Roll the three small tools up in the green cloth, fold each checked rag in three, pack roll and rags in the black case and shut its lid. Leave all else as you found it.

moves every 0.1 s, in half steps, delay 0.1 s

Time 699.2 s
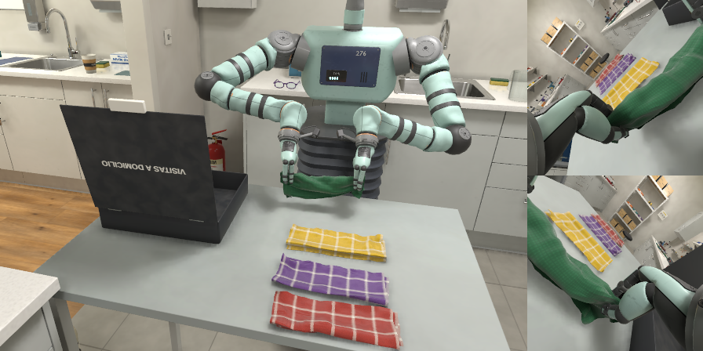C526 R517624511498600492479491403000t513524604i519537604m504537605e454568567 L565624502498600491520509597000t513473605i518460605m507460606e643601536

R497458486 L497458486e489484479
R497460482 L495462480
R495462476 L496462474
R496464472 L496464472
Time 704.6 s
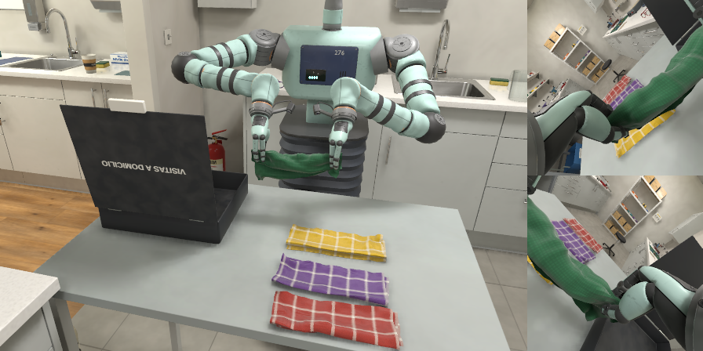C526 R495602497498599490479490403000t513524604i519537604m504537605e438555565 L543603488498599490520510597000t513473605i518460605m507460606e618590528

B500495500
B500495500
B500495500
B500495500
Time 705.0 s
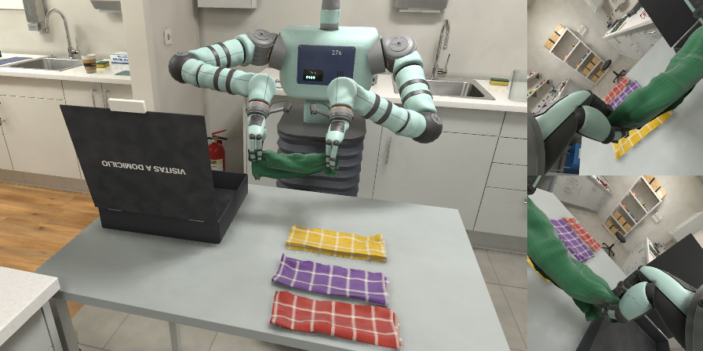C526 R493602498498599490479490403000t513524604i519537604m504537605e436555566 L541603488498599490520510597000t513473605i518460605m507460606e615590528

B500495500
B500494500
B500494500
B500495500
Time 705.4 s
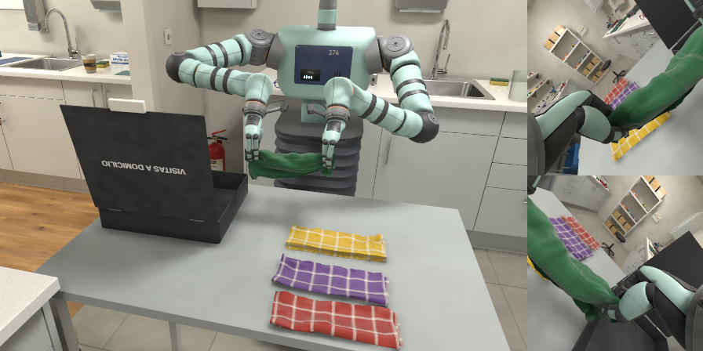C526 R491602498498599490479490403000t513524604i519537604m504537605e433555566 L539603489498599490520510597000t513473605i518460605m507460606e613590529

B500495500
B500495500
B500496500
B500496500
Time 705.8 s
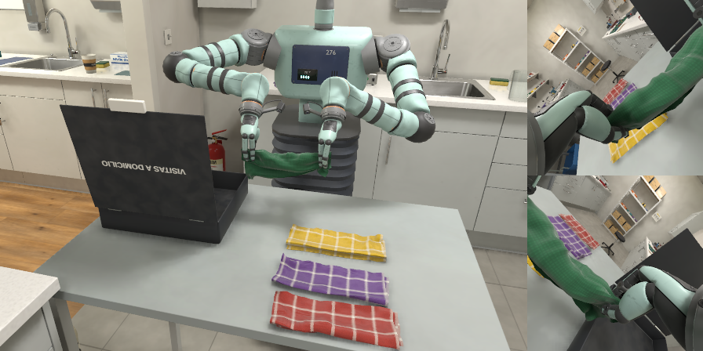C526 R489603499498599490479490403000t513524604i519537604m504537605e431555566 L537603489498599490520510597000t513473605i518460605m507460606e611590529

B500495500
B500495500
B500496500
B500497500
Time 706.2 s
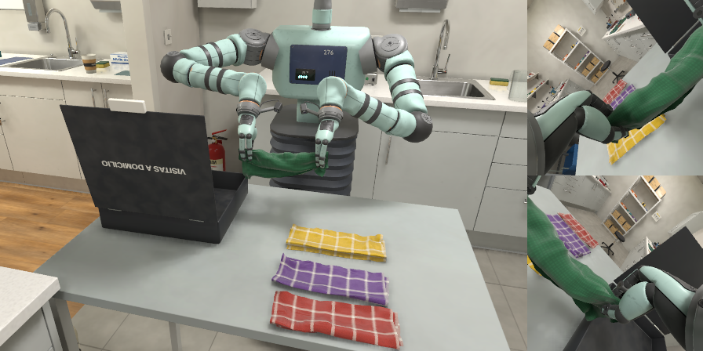C526 R487603499498599490479490403000t513524604i519537604m504537605e429555567 L535603490498599490520510597000t513473605i518460605m507460606e609590530

B500497500
B500497500
B500497500
B500497500
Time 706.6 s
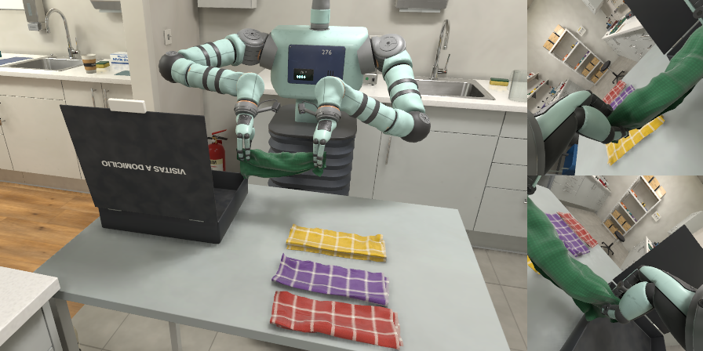C526 R485602499498599490479490403000t513524604i519537604m504537605e428555567 L534603490498599490520510597000t513473605i518460605m507460606e608590530

hold
B500498500
hold
hold
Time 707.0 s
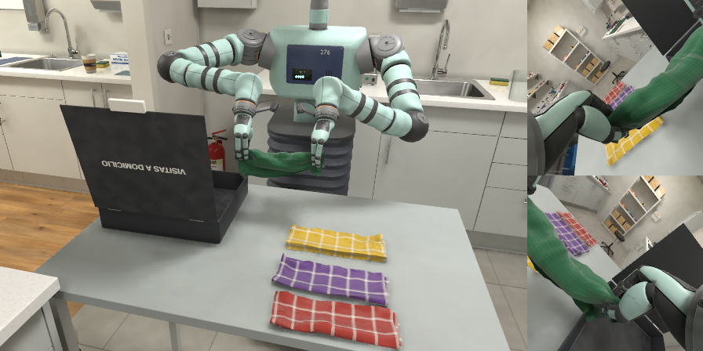C526 R484603499498599490479490403000t513524604i519537604m504537605e427555567 L533603490498599490520510597000t513473605i518460605m507460606e607590530

B500499500
hold
hold
B500499500
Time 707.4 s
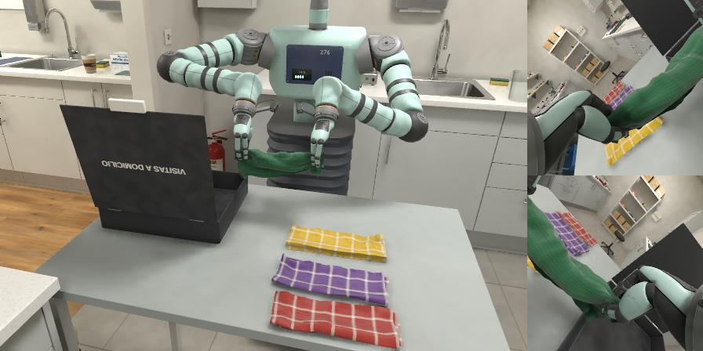C526 R484603499498599490479490403000t513524604i519537604m504537605e427555567 L532603490498599490520510597000t513473605i518460605m507460606e606590530

B500497500
B500495500
B500493500
B500492500
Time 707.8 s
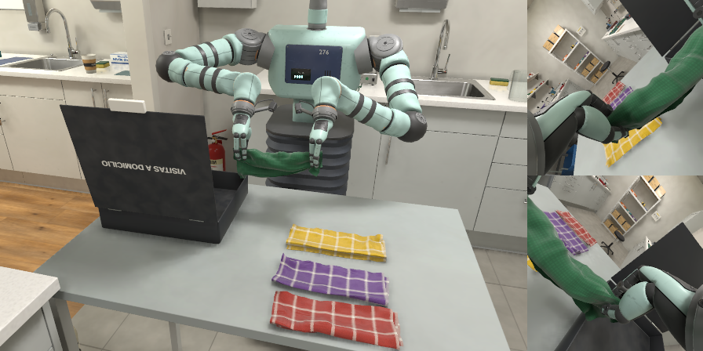C526 R483602500498599490479490403000t513524604i519537604m504537605e425555568 L531603491498599490520510597000t513473605i518460605m507460606e604590531

B500492500
B500491500
B500490500
B500490500
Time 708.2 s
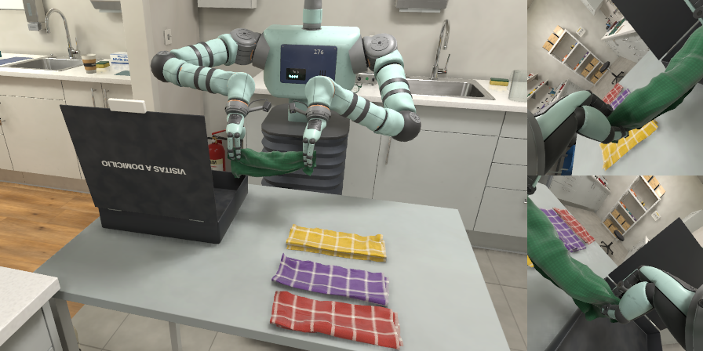C526 R478602501498599490479490403000t513524604i519537604m504537605e421555569 L526603491498599490520510597000t513473605i518460605m507460606e600590531

B500491500
B500492500
B500493500
B500494500
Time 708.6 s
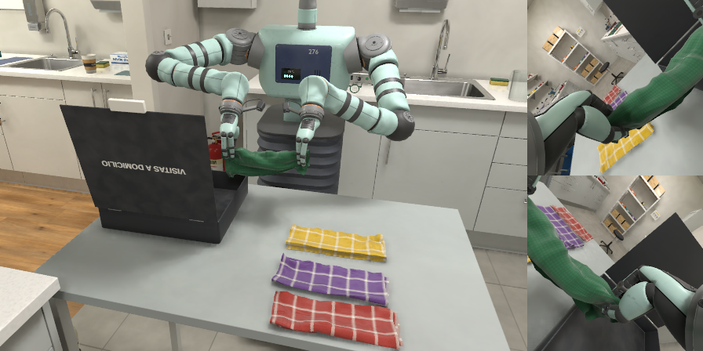C526 R474603501498599490479490403000t513524604i519537604m504537605e417555569 L522603492498599490520510597000t513473605i518460605m507460606e597590532

B500495500
hold
hold
B500500500
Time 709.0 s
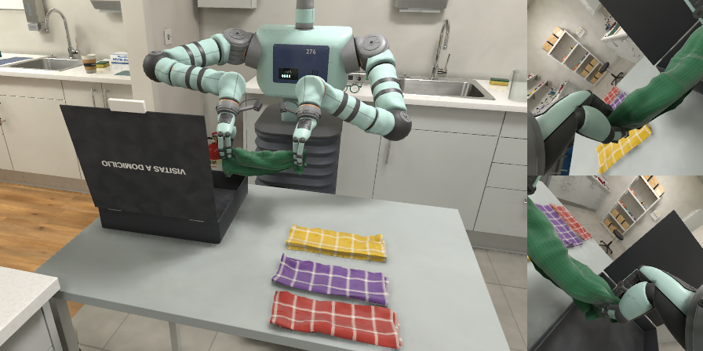C526 R473603502498599490479490403000t513524604i519537604m504537605e416555570 L521603493498599490520510597000t513473605i518460605m507460606e596590532

B500499500
hold
B500499500
B500498500
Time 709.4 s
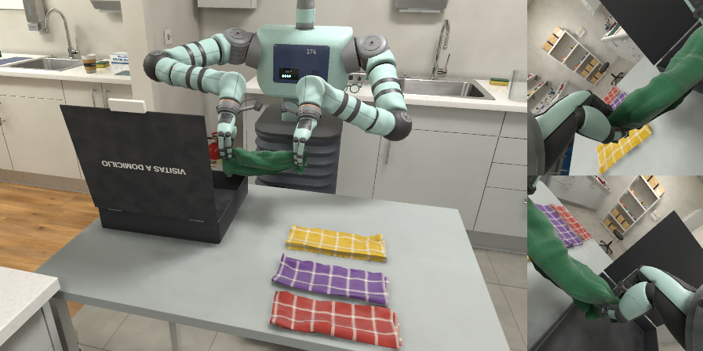C526 R473602502498599490479490403000t513524604i519537604m504537605e415555570 L521603493498599490520510597000t513473605i518460605m507460606e595590533

B500498500
B500498500
B500497500
B500497500
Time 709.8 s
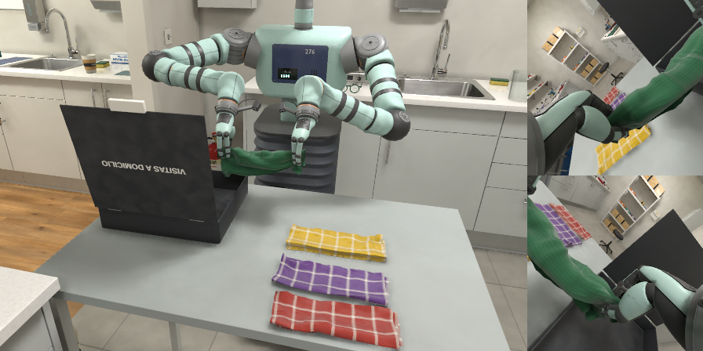C526 R472602502498599490479490403000t513524604i519537604m504537605e414555570 L520603493498599490520510597000t513473605i518460605m507460606e594590533

B500497500
B500496500
B500496500
B500496500
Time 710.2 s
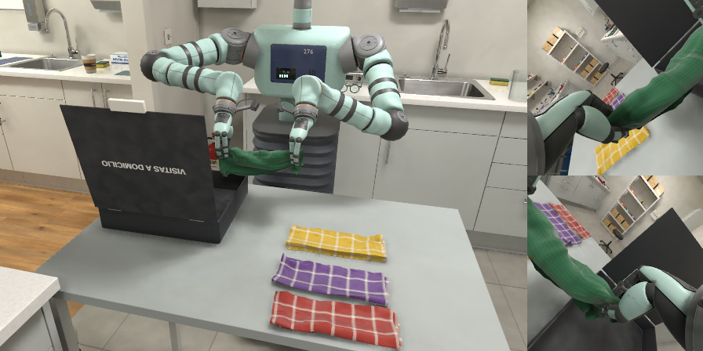C526 R470602502498599490479490403000t513524604i519537604m504537605e413555570 L518603493498599490520510597000t513473605i518460605m507460606e593590533

B500496500
B500496500
B500495500
B500495500
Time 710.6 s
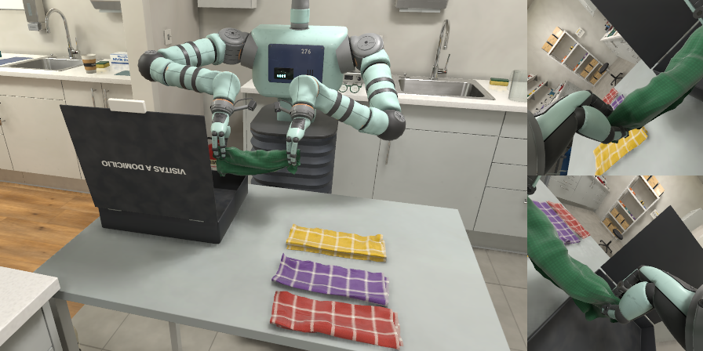C526 R469602503498599490479490403000t513524604i519537604m504537605e411555571 L517603494498599490520510597000t513473605i518460605m507460606e591590533

B500495500
B500495500
B500495500
B500495500
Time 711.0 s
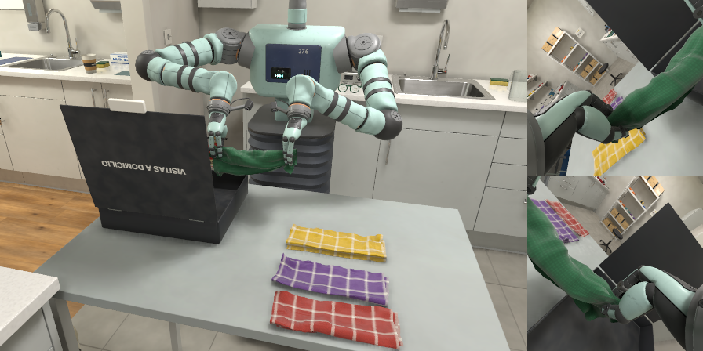C526 R466603503498599490479490403000t513524604i519537604m504537605e409555571 L514603494498599490520510597000t513473605i518460605m507460606e588590534

B500495500
B500495500
B500494500
B500494500
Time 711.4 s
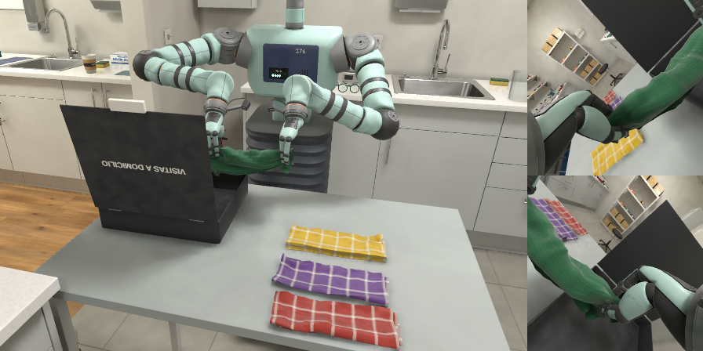C526 R464602504498599490479490403000t513524604i519537604m504537605e406555572 L512603494498599490520510597000t513473605i518460605m507460606e586590534

B500495500
B500495500
B500495500
B500495500
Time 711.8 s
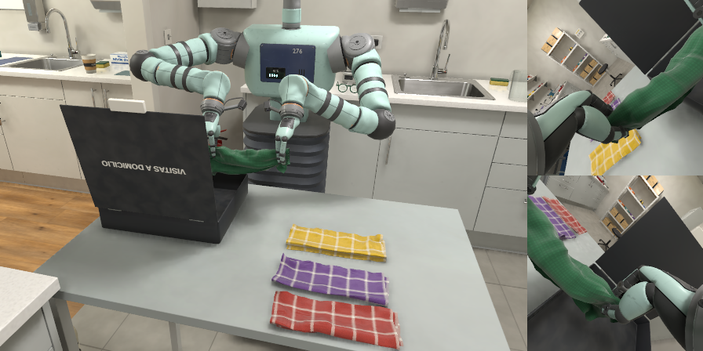C526 R462602504498599490479490403000t513524604i519537604m504537605e404555572 L510603495498599490520510597000t513473605i518460605m507460606e584590535

B500495500
B500495500
B500496500
B500496500
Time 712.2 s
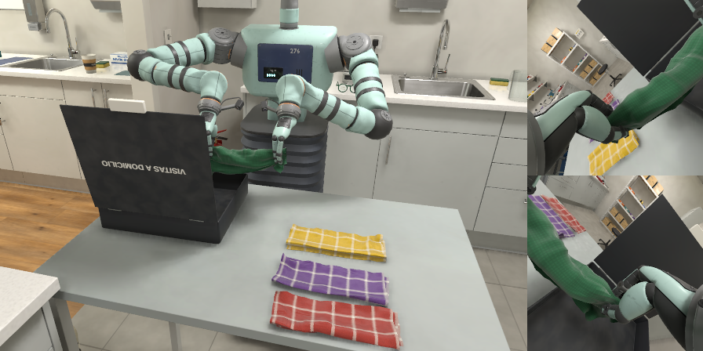C526 R459603505498599490479490403000t513524604i519537604m504537605e402555572 L507603495498599490520510597000t513473605i518460605m507460606e582590535

B500496500
B500496500
B500497500
B500497500
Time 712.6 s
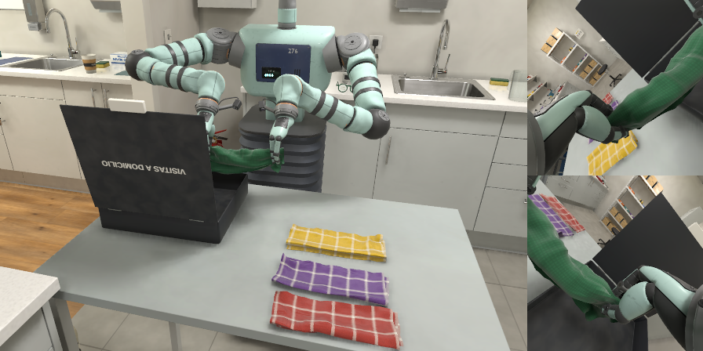C526 R458603505498599490479490403000t513524604i519537604m504537605e400555573 L506603496498599490520510597000t513473605i518460605m507460606e580590536

B500497500
B500497500
hold
B500498500
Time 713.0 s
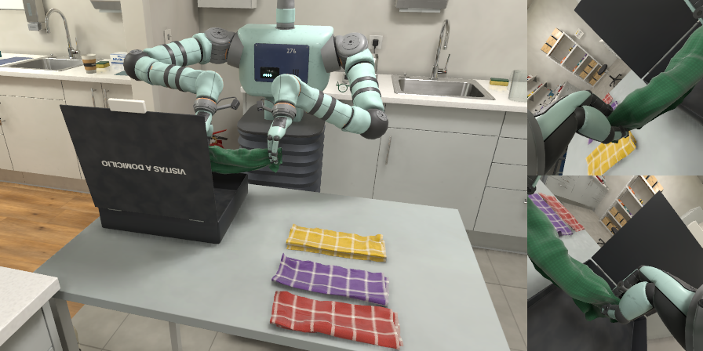C526 R457603505498599490479490403000t513524604i519537604m504537605e399555573 L505603496498599490520510597000t513473605i518460605m507460606e579590536

hold
B500499500
hold
B500499500
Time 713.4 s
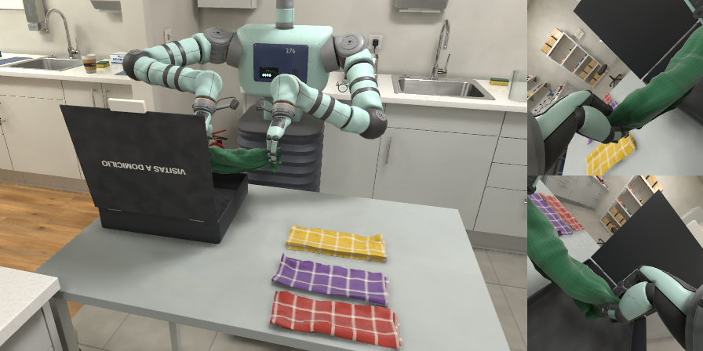C526 R456603505498599490479490403000t513524604i519537604m504537605e399555573 L504603496498599490520510597000t513473605i518460605m507460606e578590536

hold
B500499500
B500497500
B500495500
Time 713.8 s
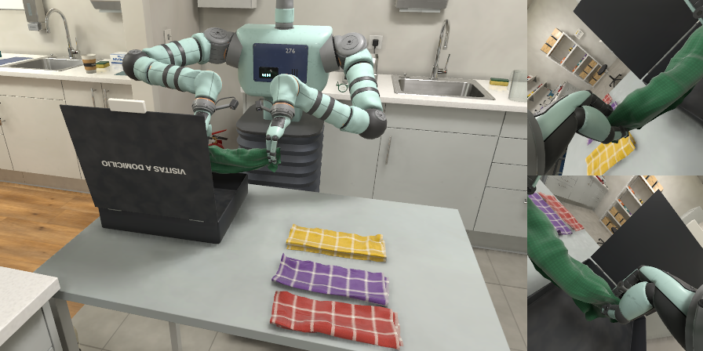C526 R456602505498599490479490403000t513524604i519537604m504537605e398555573 L504603496498599490520510597000t513473605i518460605m507460606e578590536

B500494500
B500493500
B500492500
B500491500
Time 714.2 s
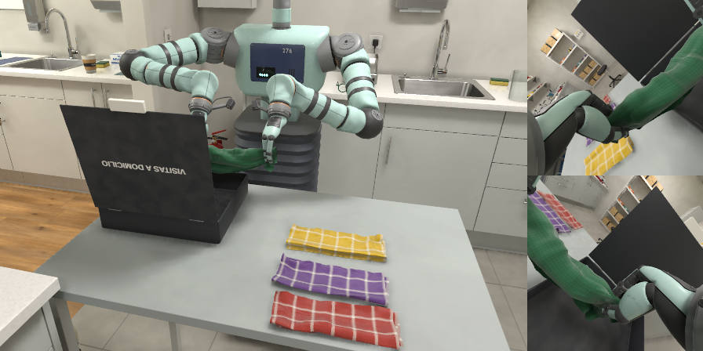C526 R453602506498599490479490403000t513524604i519537604m504537605e395555574 L501603497498599490520510597000t513473605i518460605m507460606e575590537

B500490500
B500490500
B500491500
B500491500
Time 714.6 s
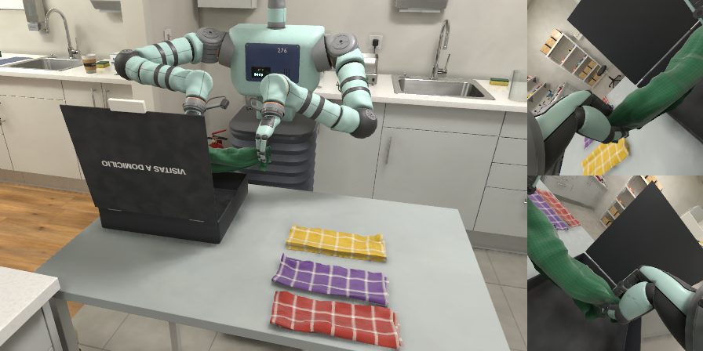C526 R448603507498599490479490403000t513524604i519537604m504537605e391555575 L496603498498599490520510597000t513473605i518460605m507460606e570590538

B500492500
B500493500
B500495500
B500496500
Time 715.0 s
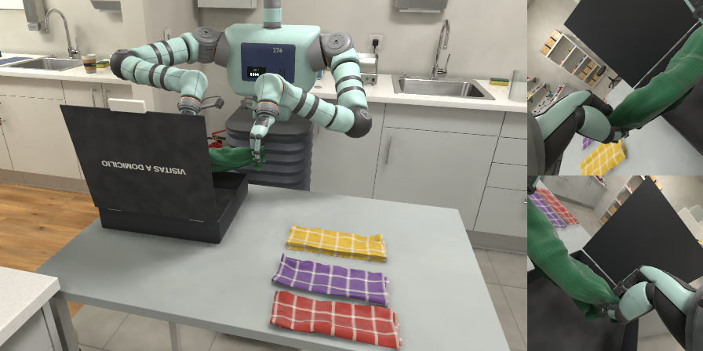C526 R445603508498599490479490403000t513524604i519537604m504537605e388555575 L493603498498599490520510597000t513473605i518460605m507460606e567590538

hold
hold
hold
hold
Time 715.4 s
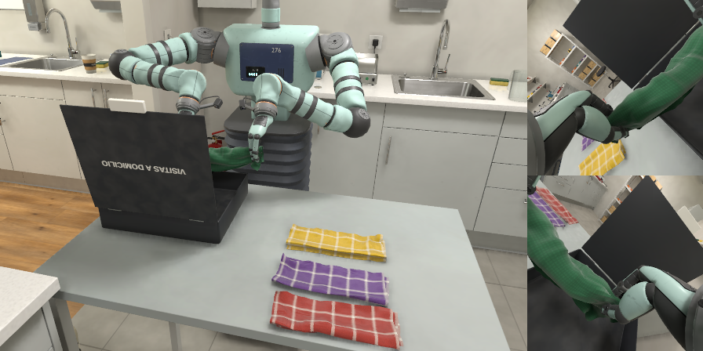C526 R445603508498599490479490403000t513524604i519537604m504537605e387555575 L493603498498599490520510597000t513473605i518460605m507460606e567590538

B500499500
B500498500
hold
B500498500
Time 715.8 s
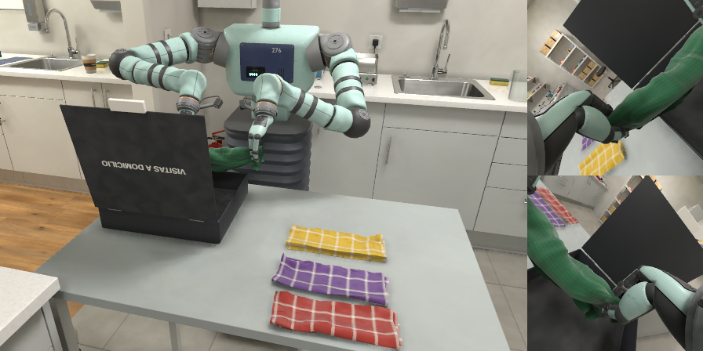C526 R444603508498599490479490403000t513524604i519537604m504537605e387555576 L492603499498599490520510597000t513473605i518460605m507460606e566590538

B500497500
B500497500
B500497500
B500497500
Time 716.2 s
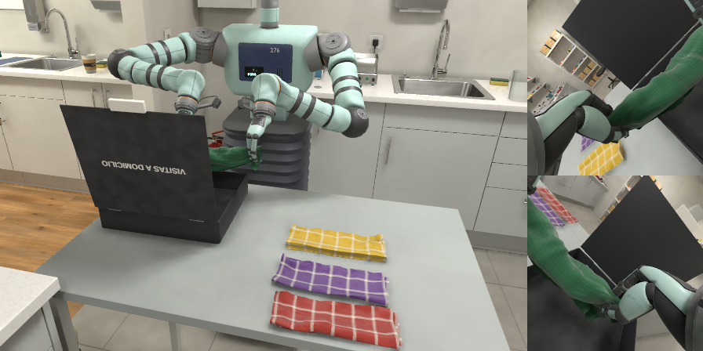C526 R443602508498599490479490403000t513524604i519537604m504537605e385555576 L491603499498599490520510597000t513473605i518460605m507460606e565590539

B500496500
B500496500
B500496500
B500496500
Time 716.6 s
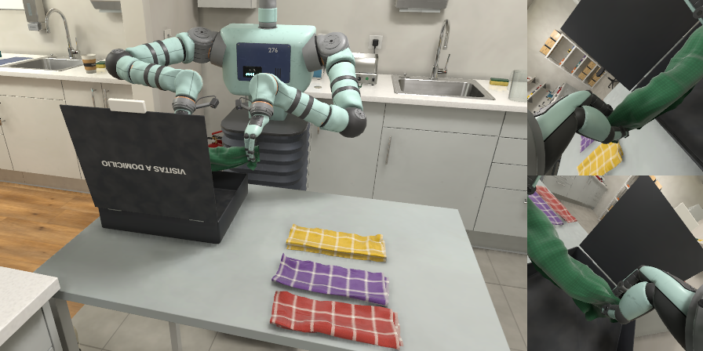C526 R441603508498599490479490403000t513524604i519537604m504537605e384555576 L489603499498599490520510597000t513473605i518460605m507460606e563590539

B500495500
B500495500
B500495500
B500495500
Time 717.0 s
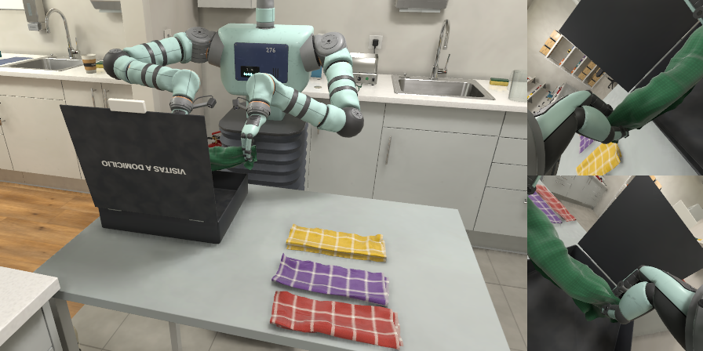C526 R439603509498599490479490403000t513524604i519537604m504537605e382555577 L487603500498599490520510597000t513473605i518460605m507460606e561590539

B500495500
B500495500
B500495500
B500495500
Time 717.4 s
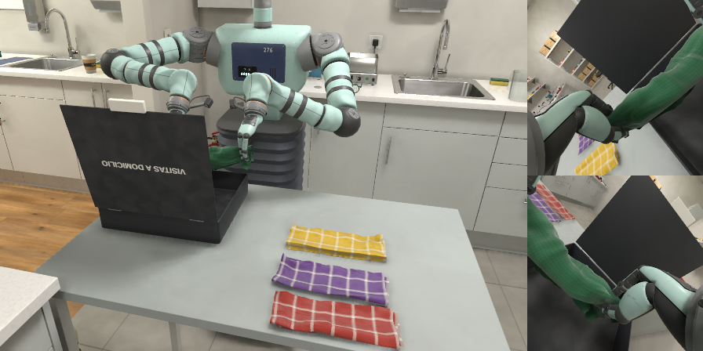C526 R437602509498599490479490403000t513524604i519537604m504537605e379555577 L485603500498599490520510597000t513473605i518460605m507460606e559590540

B500495500
B500495500
B500494500
B500494500
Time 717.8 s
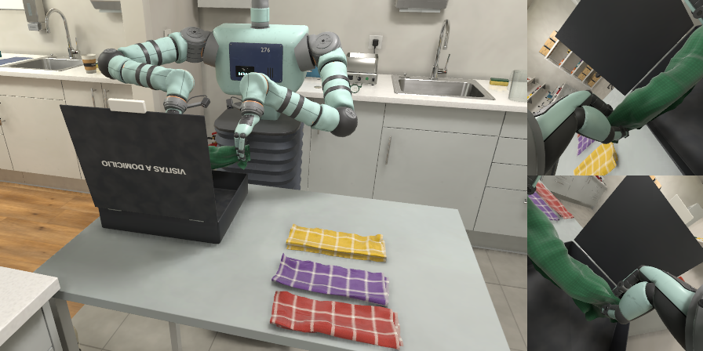C526 R435602510498599490479490403000t513524604i519537604m504537605e377555578 L483603500498599490520510597000t513473605i518460605m507460606e557590540

B500495500
B500495500
B500495500
B500496500
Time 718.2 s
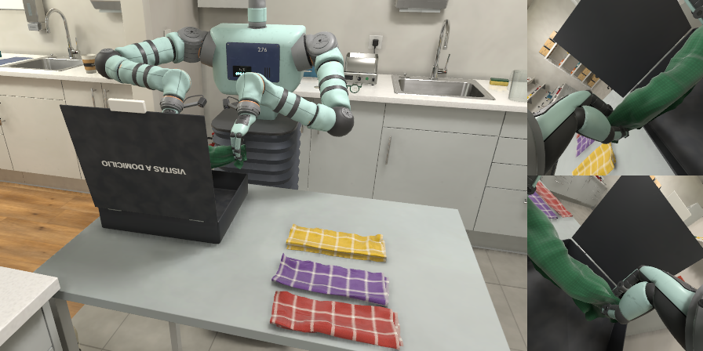C526 R432602510498599490479490403000t513524604i519537604m504537605e375555578 L480603501498599490520510597000t513473605i518460605m507460606e554590541

B500496500
B500495500
B500496500
B500496500
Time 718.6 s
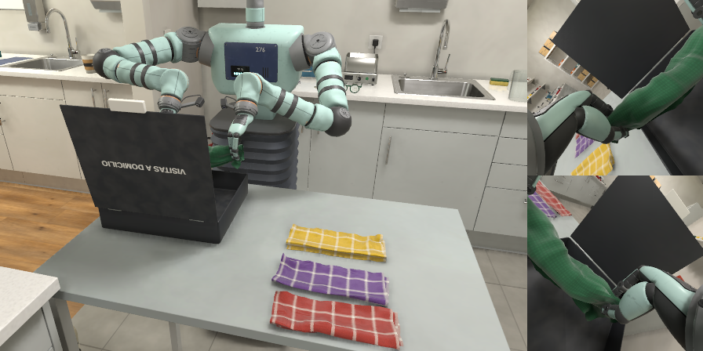C526 R430603511498599490479490403000t513524604i519537604m504537605e373555578 L479603501498599490520510597000t513473605i518460605m507460606e553590541

B500496500
B500497500
B500497500
B500497500
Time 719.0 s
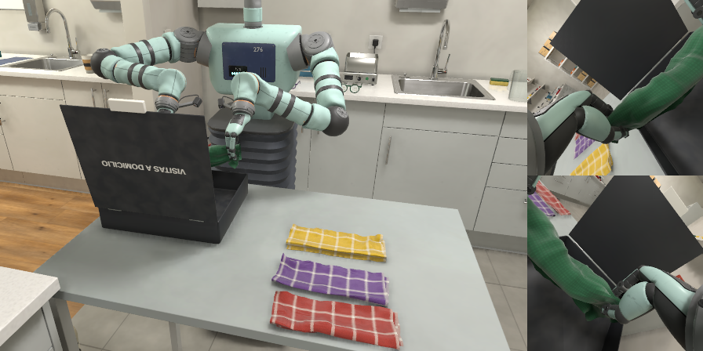C526 R429603511498599490479490403000t513524604i519537604m504537605e371555579 L477603502498599490520510597000t513473605i518460605m507460606e551590542

B500498500
B500498500
hold
B500498500
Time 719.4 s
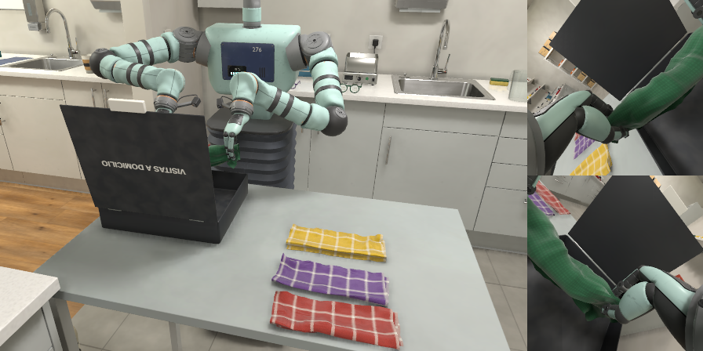C526 R428603511498599490479490403000t513524604i519537604m504537605e370555579 L476603502498599490520510597000t513473605i518460605m507460606e550590542

hold
hold
hold
B500495500
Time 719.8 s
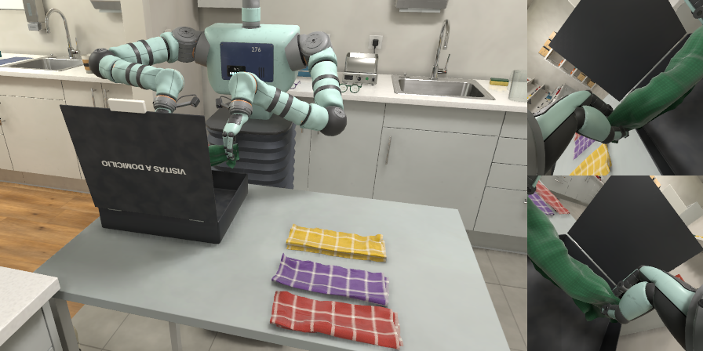C526 R428603511498599490479490403000t513524604i519537604m504537605e370555579 L476603502498599490520510597000t513473605i518460605m507460606e550590542

B500484500
B500472500
B500468500
B500475500
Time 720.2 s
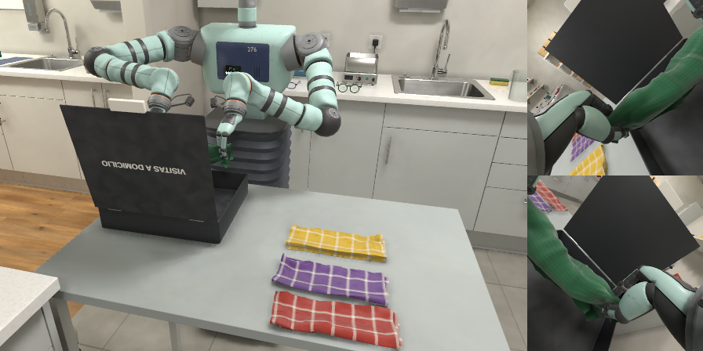C526 R418602513498599490479490403000t513524604i519537604m504537605e360555581 L466603504498599490520510597000t513473605i518460605m507460606e539590544

hold
hold
hold
hold
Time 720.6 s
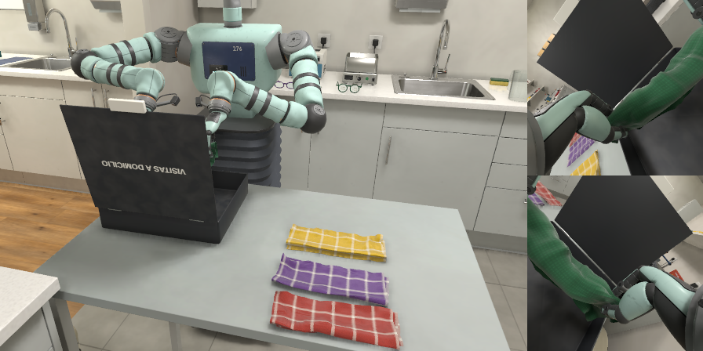C526 R416602513498599490480490403000t513524604i519537604m504537605e358555581 L464603504497599490520510597000t513473605i518460605m507460606e538590545

hold
hold
hold
hold
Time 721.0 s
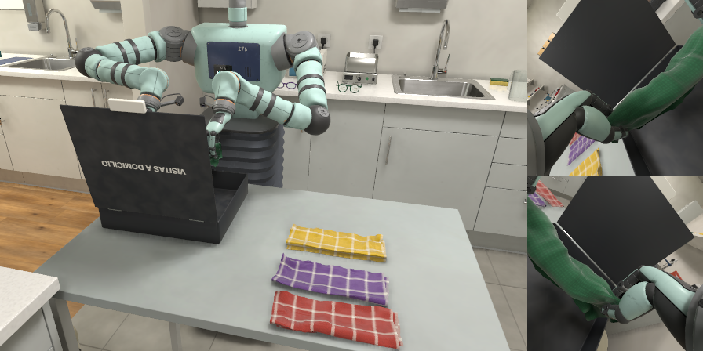C526 R414603514498599490479490403000t513524604i519537604m504537605e357555582 L462603505498599490520510597000t513473605i518460605m507460606e537590544

hold
hold
hold
hold
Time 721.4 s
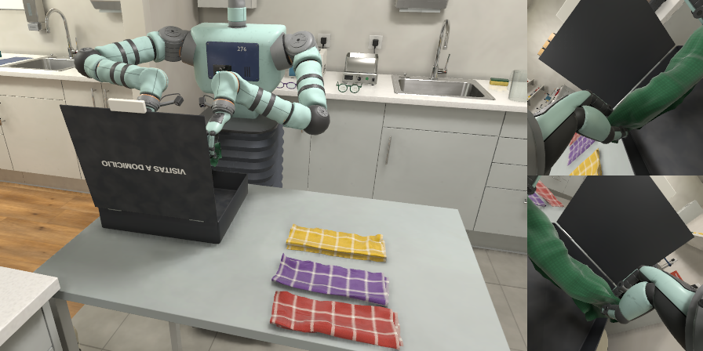C526 R415602514498599490480490403000t513524604i519537604m504537605e357555582 L464603504498599490520510597000t513473605i518460605m507460606e537590544

hold
R498500500 L498500500
R500504494 L500504494
R501506488 L501506488
